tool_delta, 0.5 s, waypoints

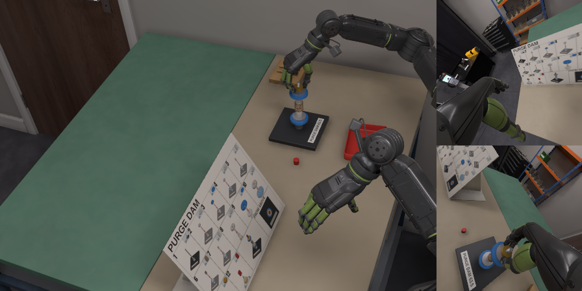R 120 1264 1509, 0 100 0, -97 0 -25, 23, tips 15 26 125, 23 64 126, 6 64 126, -10 40 66, -22 39 60. L 131 1095 860, 0 100 0, 98 0 21, 96, tips 15 12 123, 21 -106 124, 4 -106 125, -13 -107 122, -28 -104 102. Base. Camera 1459, -7 70 71, 99 10 0

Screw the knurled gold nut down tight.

R501500500499500534481t502522493i499491497m500491496r500500497l501500498 L500500500 B500500500
